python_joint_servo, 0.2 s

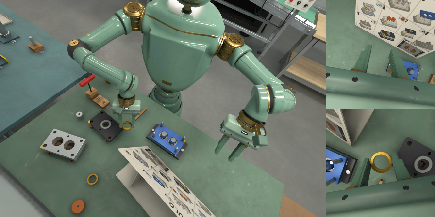R joints 83 32 -79 109 -150 100 24, 517 -86 121, 36 14 -92, 35 -94 0, 43. L joints 95 50 -59 95 -145 118 -9, 582 288 311, 46 -8 -89, -17 -99 0, 37. Torso joints 322. Base. Camera 823 84 798, -56 -5 -83, -31 94 14
right.servo_j([1.448, 0.561, -1.382, 1.903, -2.625, 1.752, 0.411])
right.gripper.move(0.043)
left.servo_j([1.656, 0.865, -1.026, 1.666, -2.529, 2.065, -0.161])
left.gripper.move(0.037)
torso.move(0.322)
base.move(0.000, 0.000, 0.000)

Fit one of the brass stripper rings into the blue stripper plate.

right.servo_j([1.475, 0.430, -1.425, 1.851, -2.610, 1.717, 0.416])
right.gripper.move(0.033)
left.servo_j([1.653, 0.865, -1.025, 1.667, -2.529, 2.063, -0.160])
torso.move(0.323)
